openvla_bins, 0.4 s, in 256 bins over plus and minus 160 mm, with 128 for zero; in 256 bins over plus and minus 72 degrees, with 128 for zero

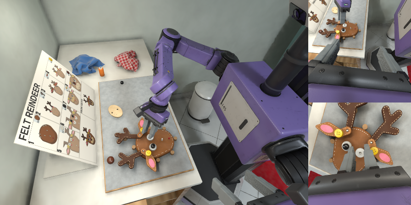R -23 119 656, -26 81 53, -77 -51 39, 24. L 196 194 405, -34 -24 91, 94 -4 34, 94. Base. Camera 661, 6 -65 -76

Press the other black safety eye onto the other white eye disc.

91 69 180 129 147 147 73 128 128 128 128 128 128 255 128 128 128
